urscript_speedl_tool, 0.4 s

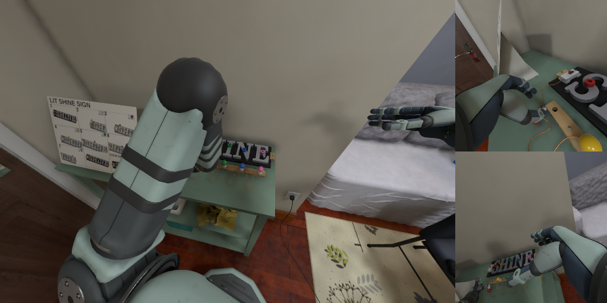R 304 172 253, -86 31 42, 50 26 83, 81, tips 13 -10 103, 18 89 104, 3 90 105, -11 90 102. L -182 485 430, 6 84 54, 96 11 -27, 35, tips 12 -16 104, 20 -63 105, 5 -63 105, -8 -34 55. Base. Camera 558, 0 72 69, 100 0 0

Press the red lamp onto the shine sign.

speedl(in_tool([0.000, 0.000, 0.000, 0.00, 0.00, 0.00]), a=5) # right
rq_move(0) # right
set_thumb([0.000, 0.000, 0.000]) # right
set_index([0.000, 0.000, 0.000]) # right
set_middle([0.000, 0.000, 0.000]) # right
set_ring([0.000, 0.000, 0.000]) # right
speedl(in_tool([-0.061, -0.001, 0.002, -0.06, 0.50, -0.25]), a=5) # left
rq_move(145) # left
set_thumb([0.000, 0.000, 0.000]) # left
set_index([0.000, 0.000, 0.000]) # left
set_middle([0.000, 0.000, 0.000]) # left
set_ring([0.000, 0.000, 0.000]) # left
set_base([0.000, 0.000, 0.000])
